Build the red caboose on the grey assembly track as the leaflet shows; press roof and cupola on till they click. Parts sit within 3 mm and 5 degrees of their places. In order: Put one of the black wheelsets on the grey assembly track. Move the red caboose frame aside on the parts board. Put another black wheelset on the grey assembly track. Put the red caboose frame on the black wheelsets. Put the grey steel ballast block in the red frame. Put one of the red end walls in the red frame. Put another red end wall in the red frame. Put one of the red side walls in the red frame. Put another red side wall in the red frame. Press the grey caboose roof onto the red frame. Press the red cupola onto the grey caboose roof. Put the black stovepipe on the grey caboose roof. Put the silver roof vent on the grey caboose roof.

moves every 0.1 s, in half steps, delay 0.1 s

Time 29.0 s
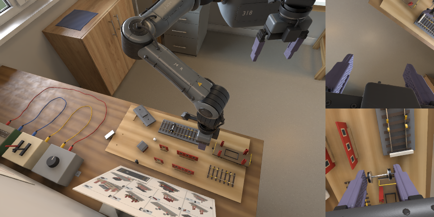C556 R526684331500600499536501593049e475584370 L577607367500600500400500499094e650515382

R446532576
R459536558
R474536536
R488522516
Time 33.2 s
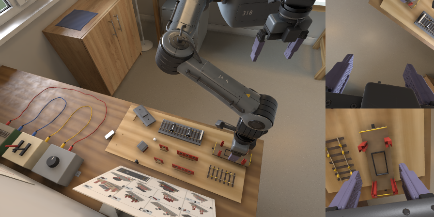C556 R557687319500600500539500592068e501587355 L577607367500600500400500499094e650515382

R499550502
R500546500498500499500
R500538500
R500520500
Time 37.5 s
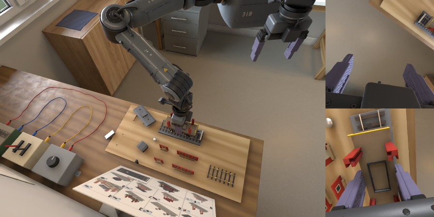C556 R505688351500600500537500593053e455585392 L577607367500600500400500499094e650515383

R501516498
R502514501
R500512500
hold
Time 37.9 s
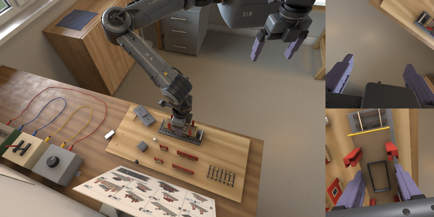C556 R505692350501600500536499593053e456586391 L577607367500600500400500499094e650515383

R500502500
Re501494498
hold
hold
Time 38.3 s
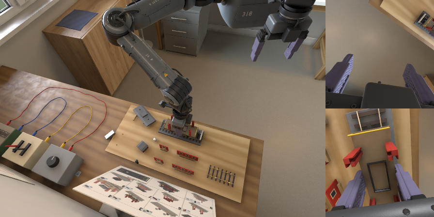C556 R505693351501600500536499593053e456586391 L577607367500600500400500499094e650515382

hold
hold
R498506499
R498514499500500500510
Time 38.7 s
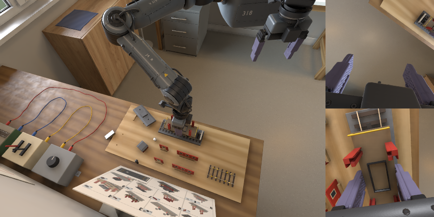C556 R505693351501600500536499593053e456586391 L577607367500600500400500499094e650515382

R500512500
hold
hold
hold
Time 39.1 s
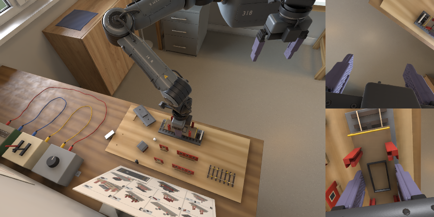C556 R505695350500600500536500593060e457587391 L577607367500600500400500499094e650515382

hold
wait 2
R500474500
R500448500
R498438499
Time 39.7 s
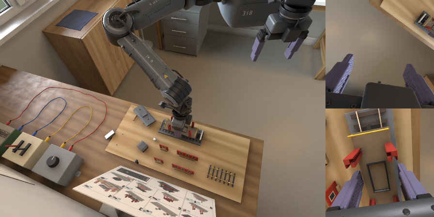C556 R505693351501600500536499593063e456586391 L577607367500600500400500499094e650515382

R496438500500504500500
R478446500501516498500
R458456500504526497500
R448472502504532497500
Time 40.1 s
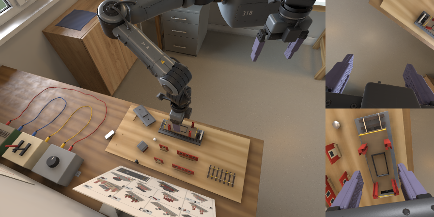C556 R503679350501600500542500591063e453582397 L577607367500600500400500499094e650515382

R446484501504536497500
R445492503504538495500
R445496498504536497475
R445500498504536497500
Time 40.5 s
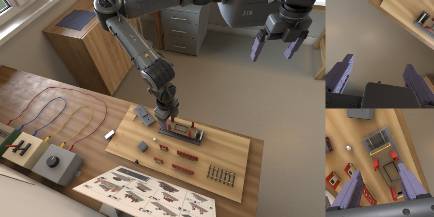C556 R491675351505600502564495577063e449581406 L577607367500600500400500499094e650515382

R446502501504536495500
R445502503504536497500
R446504501504536497500
R445506498502536496500
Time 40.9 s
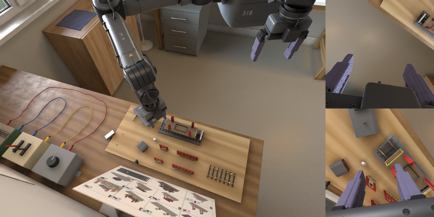C556 R479675351508600503583492555046e447581412 L577607367500600500400500499094e650515382

R445506498502536496500
R447506499504536497500
R447508499504536495500
R445510500504536497500
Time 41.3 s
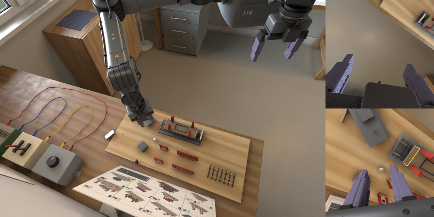C556 R467676351512599503595488530038e446582416 L577607367500600500400500499094e650515382

R445510500504536497500
R447512499504536497500
R447512499502536496500
R447512499502536496500
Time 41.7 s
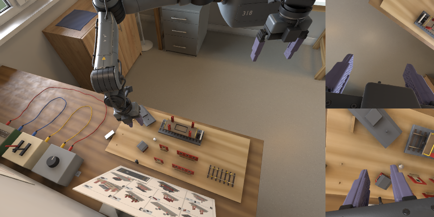C556 R454679351515599502599485502038e446582417 L577607367500600500400500499094e650515382

R445514500504536497500
R445516498504536497500
R446516496504536495500e504496482
R447516499504536495500e505500480
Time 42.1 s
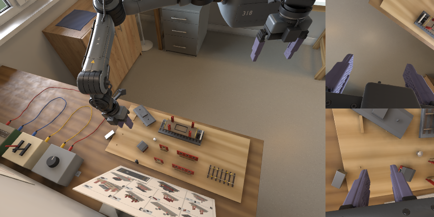C556 R442682351518598500595482474038e446583416 L577607367500600500400500499094e650515382

R446516496502536496500e505506485
R446522501504536497500
R445522498504536497500
R448526497504536497500
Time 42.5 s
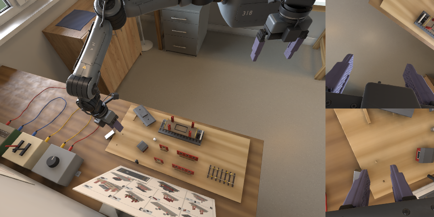C556 R430686351521598497583480448038e447584411 L577607367500600500400500499094e650515382

R449530500504534497500
R454532498503530499500
R463532498501526498500
R479528498501516498500
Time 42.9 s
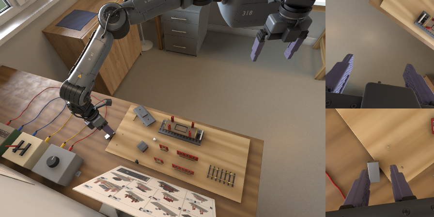C556 R419692350522597494566480428038e451590403 L577607367500600500400500499094e650515382

R491520500500508500500
R498510499
hold
hold
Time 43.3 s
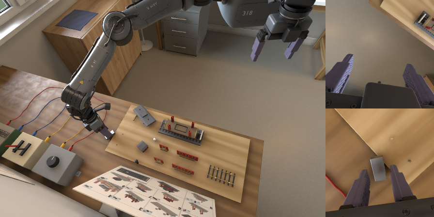C556 R416697350523597492560480422038e453594400 L577607367500600500400500499094e650515382

hold
R503512499502500501500
R504524500504500500500
R507528499
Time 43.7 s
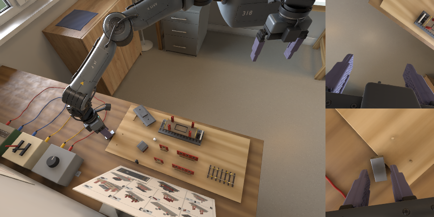C556 R416698350522597493560481422038e453594400 L577607367500600500400500499094e650515382

R505524498
hold
R502504501
hold
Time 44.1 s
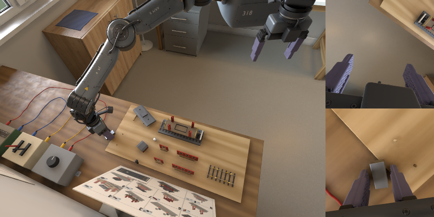C556 R417702350523597494560481422038e455598397 L577607367500600500400500499094e650515382

R500500500500500500462
hold
hold
hold
hold
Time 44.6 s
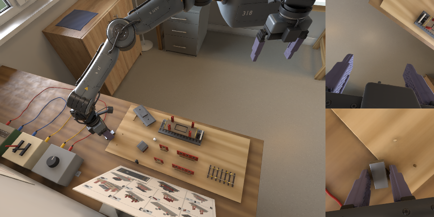C556 R417702350523597494560481422028e455598397 L577607367500600500400500499094e650515382

hold
hold
hold
R509476500499494502500
R522452500499486502500
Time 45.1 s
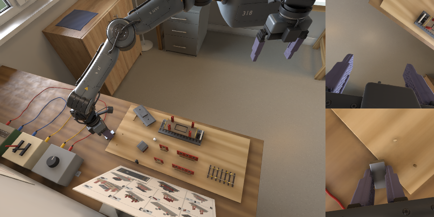C556 R418702350523597494560481422023e455598397 L577607367500600500400500499094e650515382

R533446500497476501500
R548456501496468503500
R555464502496464503500
R553470501496462503500
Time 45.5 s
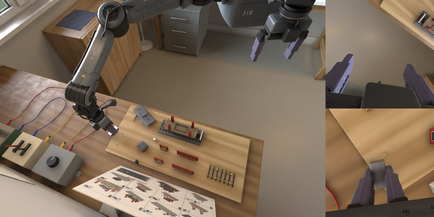C556 R426691350521598496575481437023e449589407 L577607367500600500400500499094e650515382

R553474501496464503500
R553476501496464503500
R552478503498464504500
R553480501499464502500
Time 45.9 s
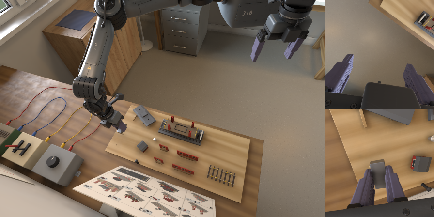C556 R438686350519598499590482461023e447585413 L577607367500600500400500499094e650515382

R553482501497464501500
R551482500496466503500
R553484501496464503500e497490505
R553484501496464503500e497488501
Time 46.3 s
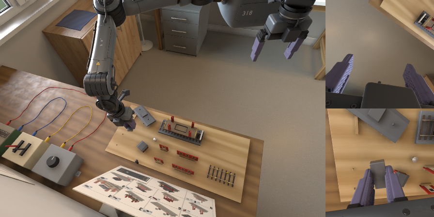C556 R450682350516599502598484488023e446583415 L577607367500600500400500499094e650515382

R551484500496464503500
R550486502498464504500
R553488501496466503500
R554488499496466503500
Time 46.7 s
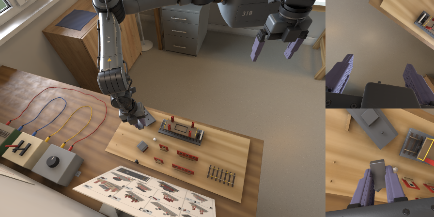C556 R462679351513599504598487516023e446582415 L577607367500600500400500499094e650515382

R553490501496464503500
R553490501496464503500
R551490500498464504500
R551492500498464504500
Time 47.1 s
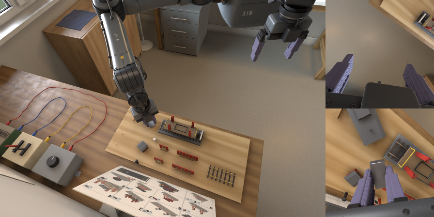C556 R474676351509600504590490543023e447581413 L577607367500600500400500499094e650515382

R551492500496464503500
R553494501496464503500
R553496501496464503500
R554498499496464503500
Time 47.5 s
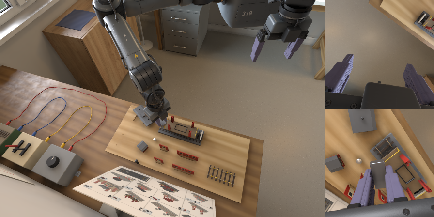C556 R485675351505600504574494566023e448581408 L577607367500600500400500499094e650515382

R552498498496466503500e511492468
R552500498496464503500e516490468
R551506500496464503500
R550514502496466503500
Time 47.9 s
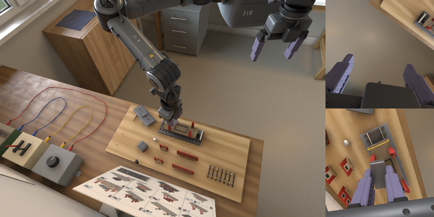C556 R497675350502600502553497585023e451580401 L577608367500600500400500499094e650515382

R540522499496472503500
R530526499499480502500
R515518501
hold
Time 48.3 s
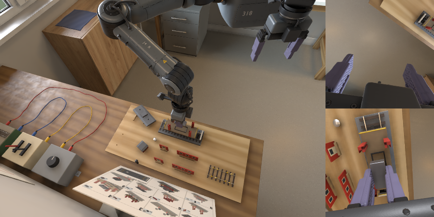C556 R505680350500600501536499593023e455581394 L577607367500600500400500499094e650515382

hold
hold
hold
R500506500
R498516499499500502500
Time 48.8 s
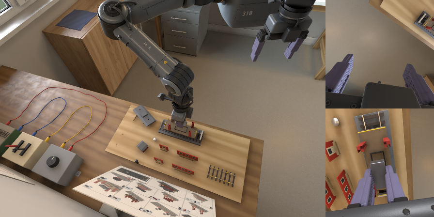C556 R505680350500600501537499593023e455581394 L577607367500600500400500499094e650515382

R500520500
R501518498
R498518499
R500518500
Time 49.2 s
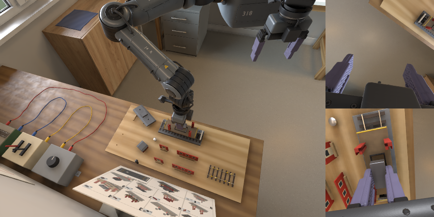C556 R505685350499600500537500593023e455583392 L577607367500600500400500499094e650515382

R500518500
R501518498
R500518500
R500518500500500500510
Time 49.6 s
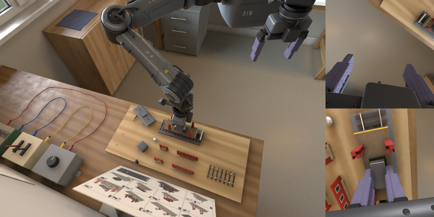C556 R505689350499600500536500593023e456585391 L577607367500600500400500499094e650515382

R500510500
hold
R500502500
hold
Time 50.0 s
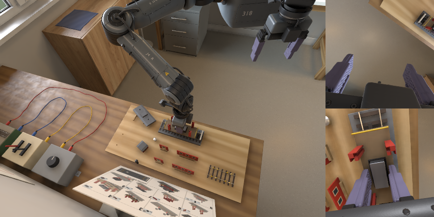C556 R505691350499600500536500593033e457586391 L577607367500600500400500499094e650515382

hold
hold
R500478500
R497458496
R484446483e495472506
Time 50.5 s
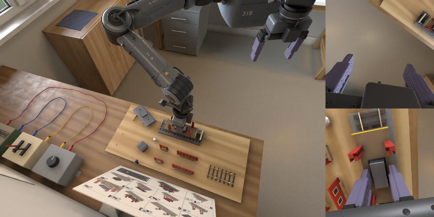C556 R505689350499600500536500593033e456585391 L577607367500600500400500499094e650515382

R470446470500500500484
R455460451
R442480441
R439500437
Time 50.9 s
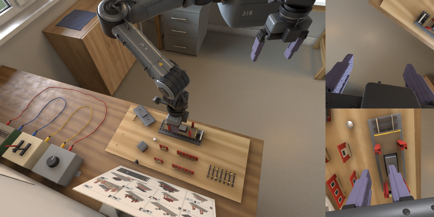C556 R499679344499600500537500593033e455580393 L577607367500600500400500499094e650515382

R443514439500498500500
R457528455
R474534472
R486528487
